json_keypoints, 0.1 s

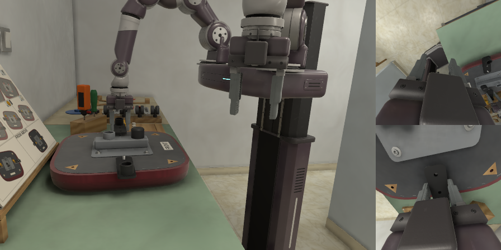R 418 -240 890, 0 0 -100, 99 -14 0, 46. L 298 404 1073, 0 1 -100, 70 -71 0, 58. Base. Camera 606 806 1156, -40 -89 -23, -92 40 4
{"right": {"points": [417.7, -240.0, 1010.1, 385.2, -235.9, 890.0, 450.4, -244.8, 890.2]}, "left": {"points": [297.7, 403.3, 1193.2, 325.1, 376.3, 1073.0, 270.3, 431.5, 1073.3]}, "base": [0.0, 0.0, 0.000]}

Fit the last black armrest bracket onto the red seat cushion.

{"right": {"points": [418.3, -239.7, 1005.8, 391.0, -236.7, 885.7, 446.2, -244.2, 885.9]}, "left": {"points": [297.7, 403.2, 1193.2, 325.1, 376.3, 1073.0, 270.3, 431.5, 1073.3]}, "base": [0.1, -0.2, 0.000]}
